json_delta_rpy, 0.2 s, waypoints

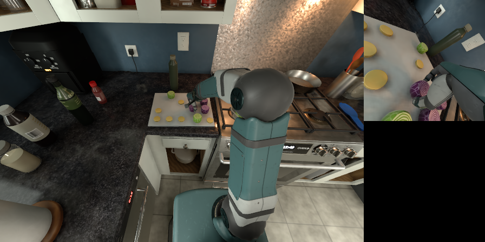R 614 107 965, 6 -14 -99, 93 37 0, 27, tips 15 18 125, 15 75 125, 6 44 67. Base. Head 0 50. Camera 18 173 1539, 64 0 -77, 0 -100 0

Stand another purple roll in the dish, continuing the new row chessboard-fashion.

{"arm": {"position": {"x": -1.0, "y": -1.9, "z": 46.9}, "grip": 0.12, "thumb": {"thumb_x": 0.0, "thumb_y": 4.9, "thumb_z": -1.2}, "index": {"index_x": 0.6, "index_y": -5.6, "index_z": -0.7}, "middle": {"middle_x": 0.0, "middle_y": 0.0, "middle_z": -1.7}}}
